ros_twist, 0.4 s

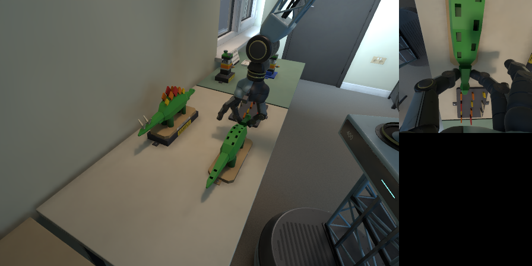R 481 -188 109, 4 -2 -100, 92 -38 4, 18, tips 0 -22 175, 30 94 176, 0 19 177, -30 99 175. Base. Camera 586 510 569, 8 -79 -61, -99 -12 2

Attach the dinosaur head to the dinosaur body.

twist: {linear: {x: -0.001, y: -0.002, z: -0.010}, angular: {x: 0.00, y: 0.00, z: 0.00}}
gripper: {position: 0.003}
thumb: {thumb_x: 0.000, thumb_y: 0.000, thumb_z: 0.000}
index: {index_x: 0.000, index_y: 0.000, index_z: 0.000}
middle: {middle_x: 0.000, middle_y: 0.000, middle_z: 0.000}
ring: {ring_x: 0.000, ring_y: 0.000, ring_z: 0.000}
cmd_vel: {linear: {x: 0.000, y: 0.000}, angular: {z: 0.000}}
